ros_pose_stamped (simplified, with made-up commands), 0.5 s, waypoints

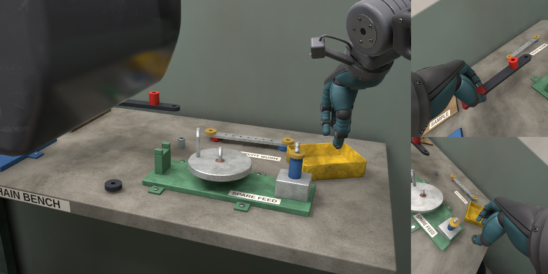R 475 -258 125, 0 0 -100, 95 30 0, 38, tips 15 21 124, 21 73 125, 4 74 125, -12 74 121. L 531 212 118, 0 -15 -99, -99 14 -2, 20, tips 15 -29 124, 19 -65 125, 2 -62 125, -13 -60 121. Base. Camera -218 -278 383, 87 31 -38, 34 -94 1
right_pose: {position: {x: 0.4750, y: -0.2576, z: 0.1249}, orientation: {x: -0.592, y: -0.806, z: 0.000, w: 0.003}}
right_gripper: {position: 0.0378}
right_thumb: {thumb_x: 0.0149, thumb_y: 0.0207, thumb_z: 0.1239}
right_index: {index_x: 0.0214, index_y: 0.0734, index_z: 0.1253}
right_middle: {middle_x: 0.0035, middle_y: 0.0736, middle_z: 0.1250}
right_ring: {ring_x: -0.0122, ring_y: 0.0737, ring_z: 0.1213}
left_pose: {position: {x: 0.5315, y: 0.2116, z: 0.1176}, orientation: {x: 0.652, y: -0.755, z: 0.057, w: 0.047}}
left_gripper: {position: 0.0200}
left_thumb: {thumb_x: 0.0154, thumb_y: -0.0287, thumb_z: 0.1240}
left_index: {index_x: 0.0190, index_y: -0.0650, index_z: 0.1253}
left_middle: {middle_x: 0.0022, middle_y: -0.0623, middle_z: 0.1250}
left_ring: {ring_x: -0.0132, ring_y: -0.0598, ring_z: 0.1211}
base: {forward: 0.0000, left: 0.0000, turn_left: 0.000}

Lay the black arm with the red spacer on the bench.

right_pose: {position: {x: 0.4749, y: -0.2570, z: 0.1249}, orientation: {x: -0.594, y: -0.805, z: -0.002, w: 0.004}}
right_gripper: {position: 0.0380}
right_thumb: {thumb_x: 0.0150, thumb_y: 0.0203, thumb_z: 0.1240}
right_index: {index_x: 0.0214, index_y: 0.0741, index_z: 0.1252}
right_middle: {middle_x: 0.0035, middle_y: 0.0742, middle_z: 0.1250}
right_ring: {ring_x: -0.0122, ring_y: 0.0737, ring_z: 0.1212}
left_pose: {position: {x: 0.5420, y: 0.2295, z: 0.0438}, orientation: {x: 0.653, y: -0.755, z: 0.049, w: 0.041}}
left_gripper: {position: 0.0059}
left_thumb: {thumb_x: 0.0195, thumb_y: -0.0767, thumb_z: 0.0969}
left_index: {index_x: 0.0198, index_y: -0.0352, index_z: 0.1119}
left_middle: {middle_x: 0.0043, middle_y: -0.0461, middle_z: 0.1174}
left_ring: {ring_x: -0.0123, ring_y: -0.0541, ring_z: 0.1191}
base: {forward: 0.0000, left: 0.0005, turn_left: 0.000}
